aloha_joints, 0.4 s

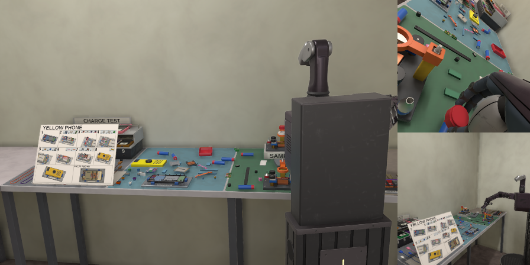R joints 95 49 -110 101 92 -35 -3, 520 -114 76, 0 1 -100, 59 80 1, 25, tips 13 20 105, 20 58 106, 6 57 105, -8 34 52, -18 34 47. Torso joints 611. Base. Camera -1104 437 669, 96 -6 -26, -8 -100 -5
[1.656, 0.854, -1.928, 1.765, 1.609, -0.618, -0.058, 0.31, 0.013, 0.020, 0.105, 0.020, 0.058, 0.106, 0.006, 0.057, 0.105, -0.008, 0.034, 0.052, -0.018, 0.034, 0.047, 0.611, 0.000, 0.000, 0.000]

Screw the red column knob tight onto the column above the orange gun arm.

[1.656, 0.856, -1.928, 1.766, 1.610, -0.619, -0.060, 0.13, 0.013, 0.022, 0.105, 0.020, 0.056, 0.105, 0.006, 0.056, 0.105, -0.008, 0.034, 0.053, -0.018, 0.034, 0.048, 0.611, 0.001, 0.000, 0.000]
